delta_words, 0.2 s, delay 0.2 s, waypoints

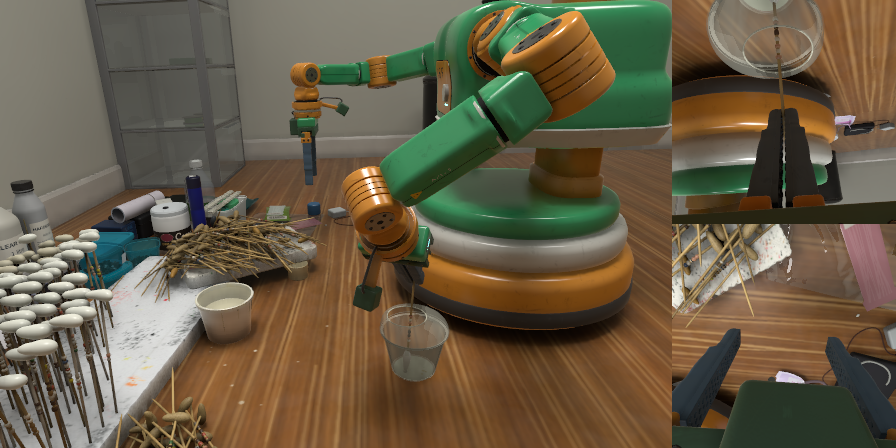R -69 248 1062, 0 100 1, 6 -1 100, 80. L 101 291 589, 31 70 65, -91 1 42, 2. Camera 428, -1 33 94, 100 4 0

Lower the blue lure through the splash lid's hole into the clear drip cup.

R right 0 tipaway 0 L down 1 tipaway 0 close 2
